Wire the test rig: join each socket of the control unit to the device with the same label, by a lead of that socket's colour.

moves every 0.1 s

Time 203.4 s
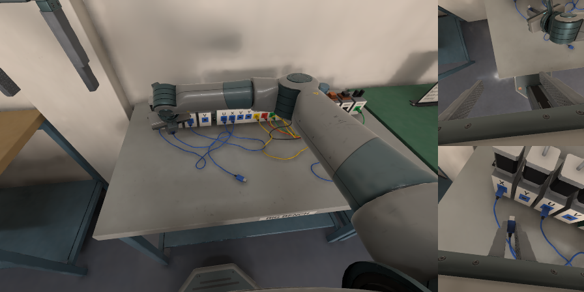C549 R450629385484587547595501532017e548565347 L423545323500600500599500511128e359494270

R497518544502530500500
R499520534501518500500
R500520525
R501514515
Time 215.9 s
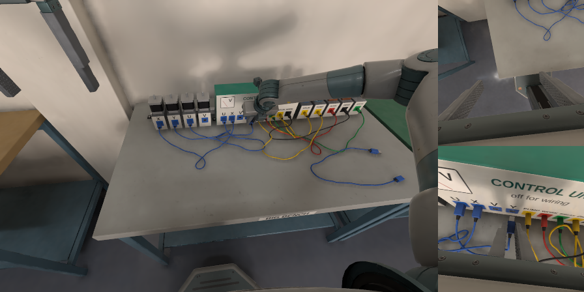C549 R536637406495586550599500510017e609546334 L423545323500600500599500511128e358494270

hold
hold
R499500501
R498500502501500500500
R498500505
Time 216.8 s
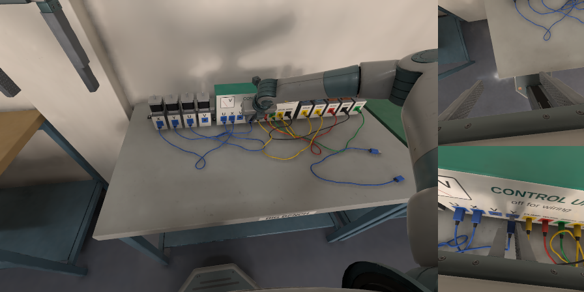C549 R535637410495586551599500510017e607547335 L423545323500600500599500511128e358494270

R499498514e490499505
R498498518
R498498520
R498498519
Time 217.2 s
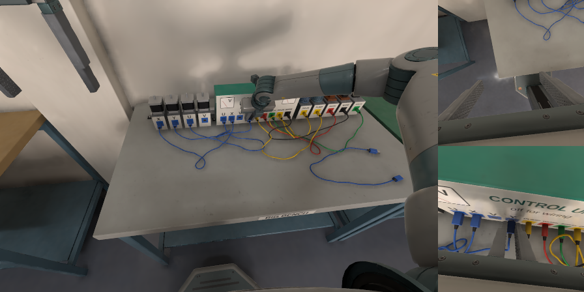C548 R535637414495587548599500510017e604547338 L423545323500600500599500511128e358494271

R499498515
R500498506
R501499499
R501499497
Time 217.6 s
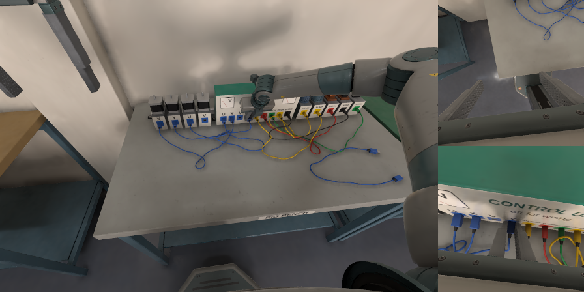C548 R535638414495587549599500510017e604547338 L423545324500600500599500511128e358494271

hold
hold
hold
hold
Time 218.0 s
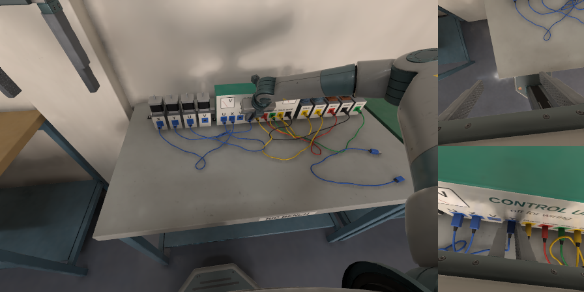C549 R535638413495586550599500510017e605547336 L423545323500600500599500511128e358494270

hold
R500498498500501500510
hold
hold
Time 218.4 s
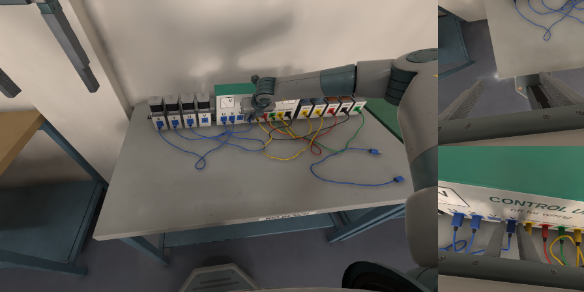C549 R535637412495586550600500510027e605547336 L423545323500600500599500511128e358494270

hold
R501494496
R502483490
R509474481500503500500e511483493
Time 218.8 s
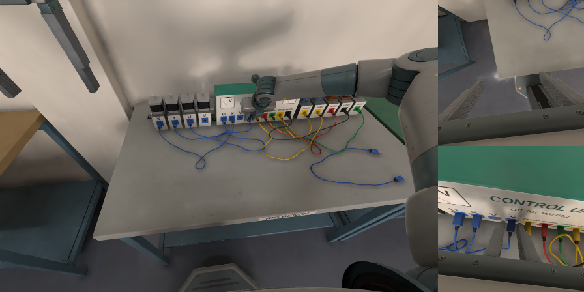C549 R535636411495586550600500509027e606546336 L423545323500600500599500511128e358494270

R520470473500508500500
R536476467499516500500
R551486465499523500500
R561495464499528500500e530496480
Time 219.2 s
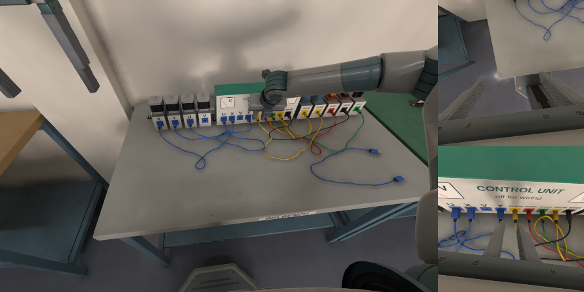C549 R545628402503586550600500494027e615541331 L423545323500600500599500511128e358494270

R566499464500530500500
R568500463500531499500
R568501463500532499500
R567500462499532499500e528503477
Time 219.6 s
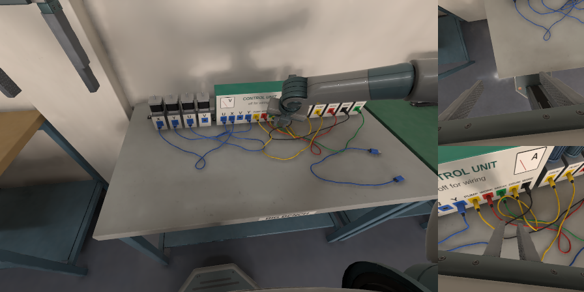C549 R567627390520586547592500460027e626541322 L423545323500600500599500511128e358494270

R567501462499532500500e528502475
R567501462499532500500e527502474
R567501462500532500500e527505472
R566503462500531499500e527508471
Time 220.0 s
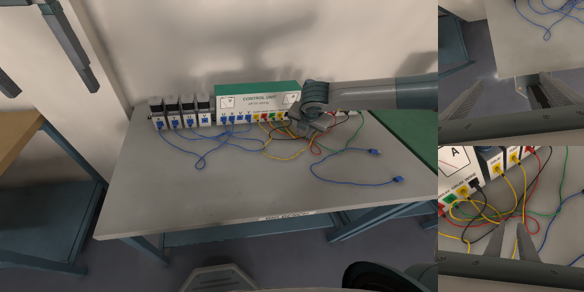C549 R587628379533587537574501433027e636542312 L423545323500600500599500511128e358494270

R564506461500530499500e526509470
R556510464499526499503e521509474
R545511470499521500500
R530509480500514500500
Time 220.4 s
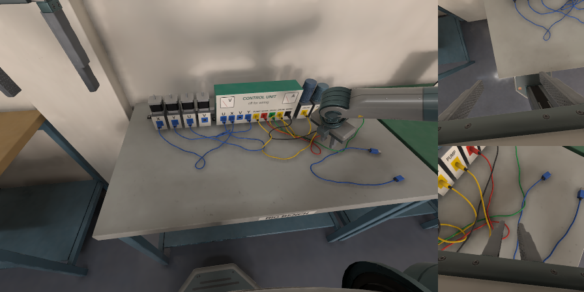C549 R608630366544587524548500412030e644545302 L423545323500600500599500511128e358494270

R516505489
hold
hold
hold
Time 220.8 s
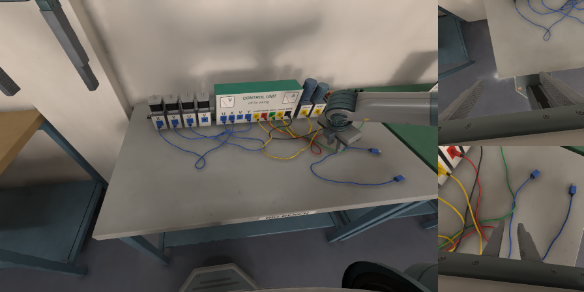C549 R613632362546587520539501408030e646546299 L423544323500600500599500511128e358494270

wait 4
R499499499
R498498499
hold
hold
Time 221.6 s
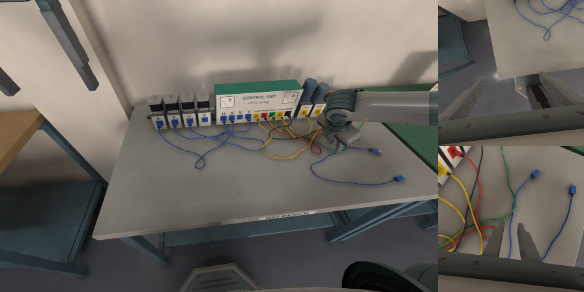C549 R613631362546587520540500408030e646545300 L423544323500600500599500511128e358494270

R499499499
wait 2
R500508499500497500494e498499504 Le499496503
R501518499500495500500
R501526498500494499500
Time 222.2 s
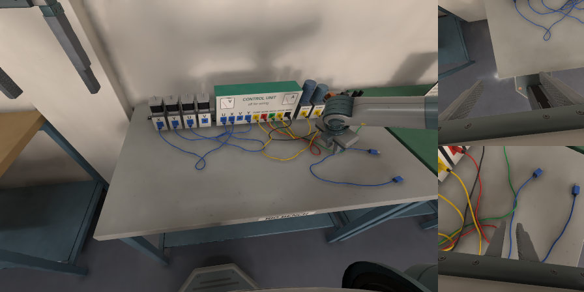C549 R613637363545587521543500410024e646547300 L423546323500600500599500511128e358494270

R501529498
R500526499500497500500
R500522499
R500514499
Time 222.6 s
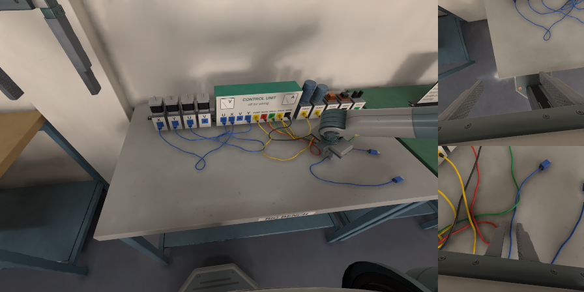C549 R613646362545586523546500411024e645551301 L423546323500600500599500511128e358494270

R500506499500500500500
hold
hold
hold
R500499499500500500476
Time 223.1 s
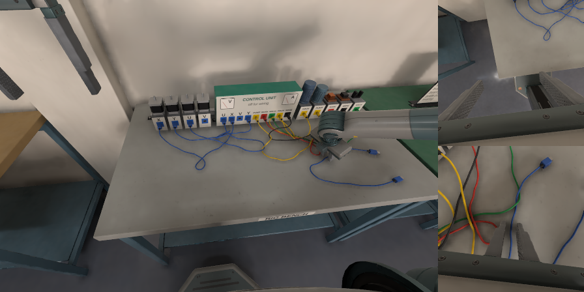C549 R613647362545586523546500411023e645552302 L423546323500600500599500511128e358494270

hold
hold
hold
R497494496499498502500
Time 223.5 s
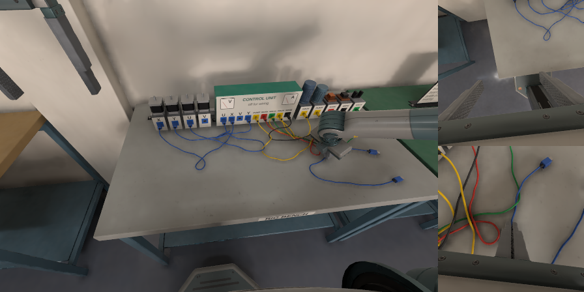C549 R614647362545587522546500411002e645552302 L423546323500600500599500511128e358494270

R493486491497495506500
R489478485494492510500
R486474480493490512500
R483474477492491512500e514488476
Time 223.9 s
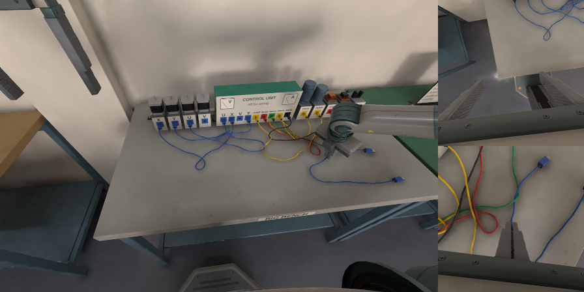C549 R610641358533592521554500416002e649550295 L423546323500600500599500511128e358494270

R481477475493492510500
R480481474494494508500
R479484473495494507500
R480484473495495506500
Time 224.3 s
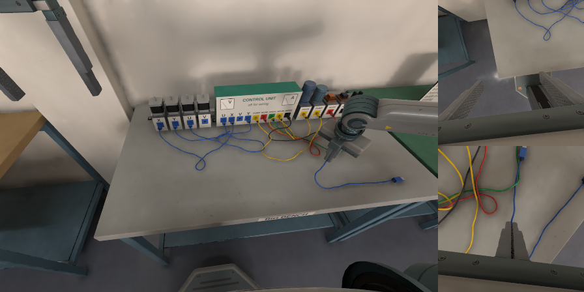C549 R604636350523596517559500420002e653548288 L423547323500600500599500511128e358495271

R480484473495495506500
R480485472495495506500
R480485472495495506500
R479485472495495506500
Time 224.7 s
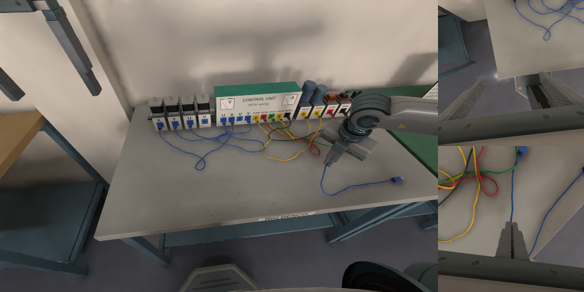C549 R596630340515598512565500424002e655547284 L423547323500600500599500511128e357495271

R480485472494496506500
R480485473495496505500
R482486475495496505500
R485489480496497504500
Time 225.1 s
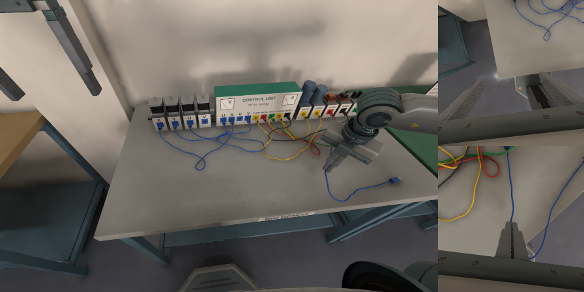C549 R590625332508599507569500427002e656547282 L423547323500600500599500511128e357495271

R491493488497498503500
hold
hold
hold
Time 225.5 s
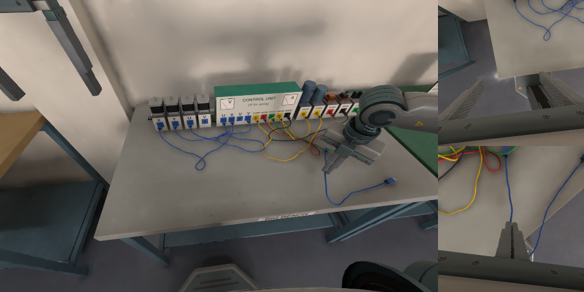C549 R588624330506600505569500428002e656547281 L423547323500600500599500511128e357495271

hold
hold
hold
hold
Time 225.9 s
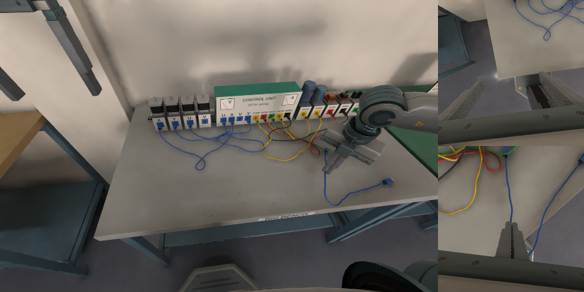C549 R589624330506600505569500428002e656547281 L423547323500600500599500511128e358495271

hold
hold
hold
hold
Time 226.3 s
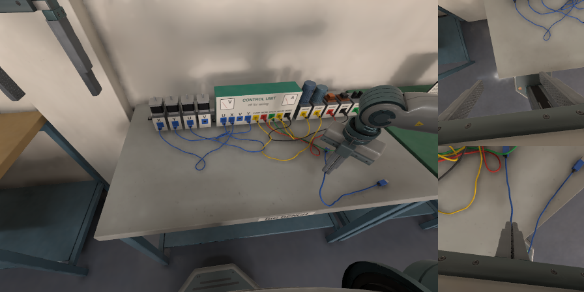C549 R589624330506600505569500428002e656547281 L423547323500600500599500511128e357495271

R495499495500499500500
R489499490
R485498486499498501500
R483498484499498501500
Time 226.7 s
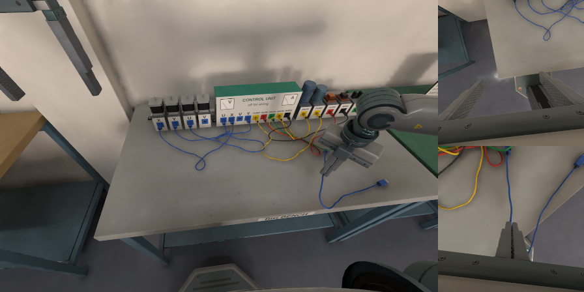C549 R585624327506600505571500429002e655546283 L423547323500600500599500511128e357495271

R483498485499498502500e495494508
R485498486499498502500
R490498490
hold
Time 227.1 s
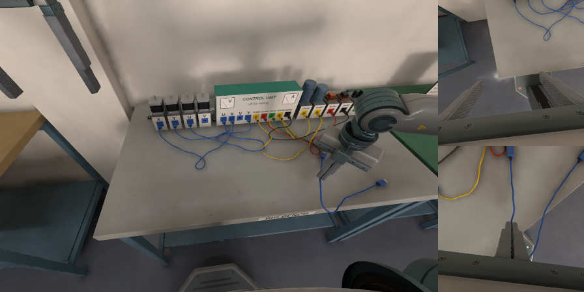C549 R581623323504600505572500430002e654544284 L423546323500600500599500511128e358494271

hold
hold
hold
hold
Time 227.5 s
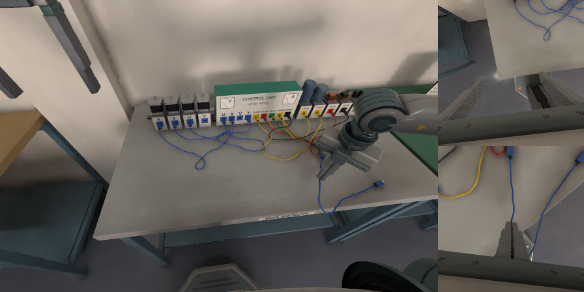C549 R581623323504600504572500431002e654544285 L423546323500600500599500511128e358494271

hold
hold
hold
hold
